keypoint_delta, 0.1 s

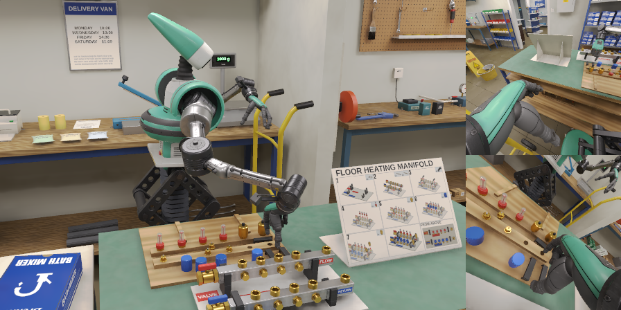R 124 636 1150, 0 100 -1, -27 1 96, 45, tips 15 5 124, 15 88 126, 6 44 74, -10 40 66, -22 39 59. L 98 461 1846, -25 84 -47, -86 3 52, 96, tips 15 12 123, 21 -106 124, 4 -106 125, -13 -107 122, -28 -104 102. Base. Camera 724, 0 31 95, 100 -1 0

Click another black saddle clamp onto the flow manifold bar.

R500511501501501507501500498t500500500i500500500m500500499r500500500l500500500 L499500500
